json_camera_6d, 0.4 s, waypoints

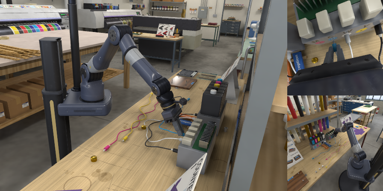R 166 164 1037, 41 90 13, -43 32 -85, 13. Base. Camera 585, 4 -93 -37
{"arm": {"position": [0.166, 0.164, 1.037], "rotation": [0.807, -0.289, -0.516, -0.428, 0.317, -0.847], "gripper": 0.013}, "base": [0.000, 0.000, 0.000]}

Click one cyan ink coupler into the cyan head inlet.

{"arm": {"position": [0.183, 0.165, 1.029], "rotation": [0.805, -0.298, -0.513, -0.422, 0.321, -0.848], "gripper": 0.000}, "base": [0.000, 0.000, 0.000]}
